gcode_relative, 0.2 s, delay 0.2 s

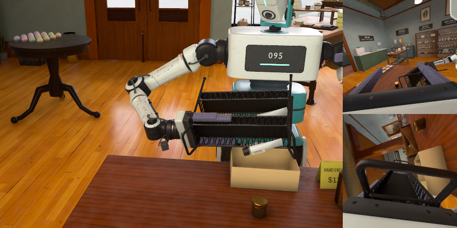R 389 -148 153, 20 97 12, -38 19 -90, 100. L 375 196 377, 48 -88 -7, -88 -48 1, 128. Camera 1506 -182 635, -92 -13 -36, -13 99 0

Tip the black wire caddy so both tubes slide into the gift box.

T1 G91 G1 X0.7 Y-0.3 Z0.8 A0.5 B0.7 C0.4 S89.9
